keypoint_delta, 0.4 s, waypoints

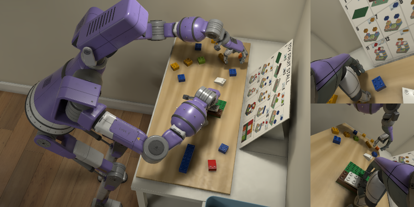R 159 1448 1105, 1 100 0, 39 0 92, 16, tips 18 25 107, 17 66 108, 7 45 63, -11 43 56. L 299 1426 1357, -1 100 0, -100 -1 -8, 54, tips 15 -12 124, 24 -81 125, 6 -81 125, -10 -40 66. Base. Camera 1498, -4 79 62, 100 5 0

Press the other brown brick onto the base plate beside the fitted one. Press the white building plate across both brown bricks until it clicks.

R500500500506500514494500486t500505497i501493497m500500500r500500500 L545507561518500464481500537t500500500i500500500m500500500r500500500
